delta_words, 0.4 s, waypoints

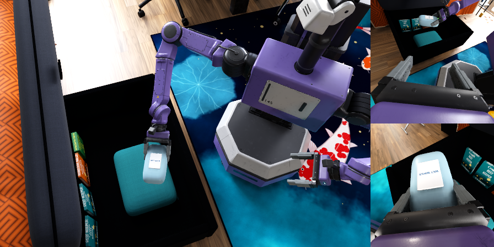R -106 1176 470, -6 58 -82, -100 1 8, 88. L 413 973 349, -79 57 23, 28 0 96, 94. Camera 1592, 2 88 48, 100 -2 0

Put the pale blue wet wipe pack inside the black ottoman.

R left 65 down 145 away 17 cw 5 tipleft 1 close 10 L right 0
